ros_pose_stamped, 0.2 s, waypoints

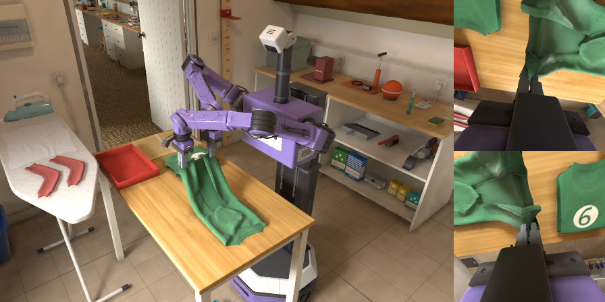R 343 -125 976, 5 -1 -100, -2 -100 1, 8. L 491 -126 975, 4 -1 -100, 2 100 -1, 8. Base. Camera 1105 968 1763, -53 -68 -50, -79 61 0
right_pose: {position: {x: 0.3425, y: -0.1253, z: 0.9759}, orientation: {x: 1.000, y: -0.008, z: 0.024, w: 0.004}}
right_gripper: {position: 0.0078}
left_pose: {position: {x: 0.4912, y: -0.1259, z: 0.9750}, orientation: {x: 0.010, y: 1.000, z: -0.005, w: 0.019}}
left_gripper: {position: 0.0080}
base: {forward: 0.0000, left: 0.0000, turn_left: 0.000}

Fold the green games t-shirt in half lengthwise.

right_pose: {position: {x: 0.3431, y: -0.1064, z: 0.9937}, orientation: {x: 1.000, y: -0.008, z: 0.024, w: 0.013}}
right_gripper: {position: 0.0074}
left_pose: {position: {x: 0.4914, y: -0.1079, z: 0.9938}, orientation: {x: 0.009, y: 1.000, z: -0.015, w: 0.019}}
left_gripper: {position: 0.0071}
base: {forward: -0.0002, left: 0.0000, turn_left: 0.000}
